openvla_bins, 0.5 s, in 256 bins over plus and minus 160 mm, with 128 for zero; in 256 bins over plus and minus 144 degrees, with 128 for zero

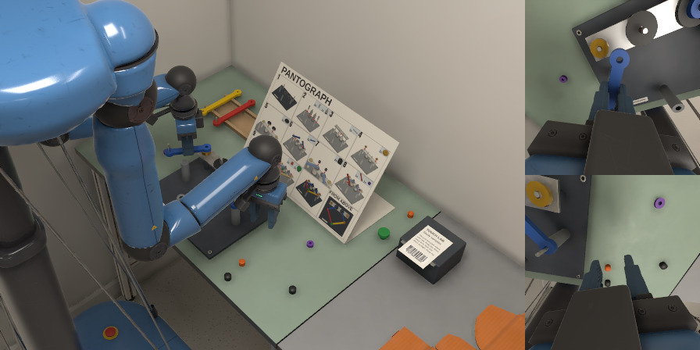R 3 105 1646, -1 70 72, 90 32 -29, 36. L -198 -72 1809, 0 69 72, 17 71 -68, 15. Base. Camera 2146, 0 -70 -72

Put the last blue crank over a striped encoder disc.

169 205 97 128 138 138 97 157 130 121 128 135 135 1 128 128 128
